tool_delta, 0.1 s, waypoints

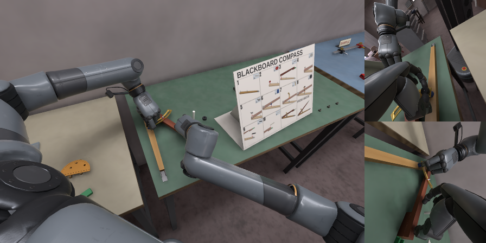R 33 520 401, 34 84 42, -69 -8 72, 36, tips 17 11 123, 27 82 125, 6 44 75, -13 40 67. L -133 536 455, 1 100 2, -74 -1 68, 5, tips 17 -30 107, 25 -58 109, 6 -45 63, -14 -43 56. Base. Head 25 49. Camera 569, 0 75 66, 100 0 0

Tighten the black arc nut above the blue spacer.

R504498511500502501499t508502501i500500500m500500500r500500500 L502499501500501570495t502493497i499507497m500500501r500500500 B500500500 E496500
